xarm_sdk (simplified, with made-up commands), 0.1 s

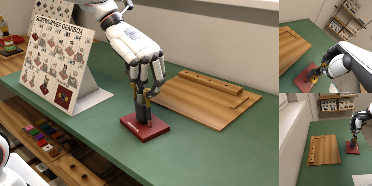R 509 -73 152, 1 -1 -100, 9 -100 1, 15, tips 21 48 177, 34 84 178, 9 85 179, -15 61 79, -31 59 72. Base. Camera -20 -633 566, 58 65 -49, 71 -70 -8
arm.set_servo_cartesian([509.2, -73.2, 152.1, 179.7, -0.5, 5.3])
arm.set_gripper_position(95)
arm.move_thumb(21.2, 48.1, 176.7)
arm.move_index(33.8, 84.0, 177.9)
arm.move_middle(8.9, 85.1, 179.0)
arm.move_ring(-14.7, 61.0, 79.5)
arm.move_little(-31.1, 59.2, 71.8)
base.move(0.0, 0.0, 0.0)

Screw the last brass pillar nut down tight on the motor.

arm.set_servo_cartesian([510.6, -72.7, 152.3, 179.6, 0.5, -19.7])
arm.set_gripper_position(1)
arm.move_thumb(22.6, 61.9, 172.8)
arm.move_index(32.1, 78.1, 175.9)
arm.move_middle(8.5, 77.2, 175.9)
arm.move_ring(-15.1, 61.4, 79.1)
arm.move_little(-30.4, 59.1, 71.7)
